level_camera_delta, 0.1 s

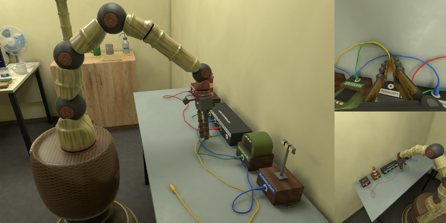R 163 601 928, 8 97 -23, -21 24 95, 10. Base. Camera 1452, -1 46 89, 100 1 0

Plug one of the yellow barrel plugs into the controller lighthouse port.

R514508505500503501490 B500500500
